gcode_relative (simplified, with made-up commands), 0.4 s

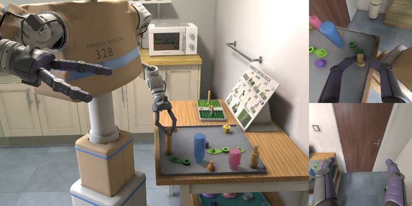R 366 -419 558, 87 40 -29, 42 -91 1, 126, tips 0 -74 146, 0 74 147. L 208 192 127, 50 -44 -74, -66 -75 0, 9, tips 0 13 146, 0 -13 147. Base. Camera 697 -784 713, -46 80 -38, 87 49 -2

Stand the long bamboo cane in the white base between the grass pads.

T2 G91 G1 X0.6 Y2.2 Z0.1 A0.0 B0.0 C0.0 S0.0
T2 M100 (thumb) 0.0 -15.0 -8.7
T2 M100 (index) 0.0 20.1 -13.2
